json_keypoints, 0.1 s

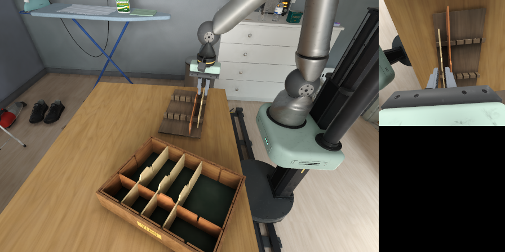R 408 -21 121, 0 0 -100, 99 -13 0, 16. Camera 467 672 547, -1 -75 -67, -100 -2 5
{"arm": {"points": [408.2, -21.2, 240.9, 389.6, -19.1, 121.0, 425.7, -23.8, 120.8]}}

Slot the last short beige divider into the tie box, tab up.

{"arm": {"points": [407.0, -21.3, 221.9, 389.5, -19.1, 101.8, 425.6, -23.9, 102.0]}}
